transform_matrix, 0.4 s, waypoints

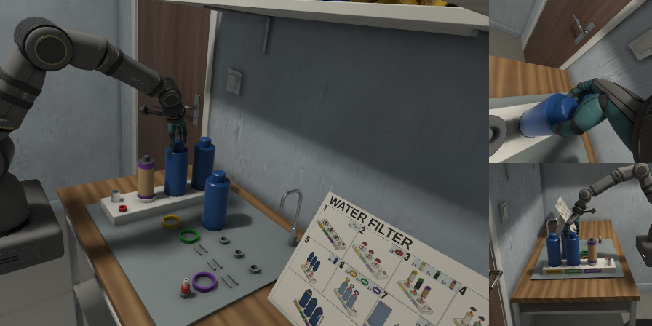R 556 92 219, 0 -3 -100, 79 62 -2, 53, tips 13 6 104, 20 72 105, 5 71 105. Base. Camera 66 -805 608, 61 69 -39, 78 -62 12
matrix: -0.618 0.787 -0.001 0.556 0.786 0.617 -0.027 0.092 -0.020 -0.017 -1.000 0.219; gripper: 0.053; thumb: 0.013 0.006 0.104; index: 0.020 0.072 0.105; middle: 0.005 0.071 0.105
base: 0.000 0.000 0.000

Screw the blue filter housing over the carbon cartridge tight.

matrix: -0.998 -0.068 0.003 0.558 -0.068 0.998 0.000 0.092 -0.003 0.000 -1.000 0.221; gripper: 0.052; index: 0.020 0.073 0.105
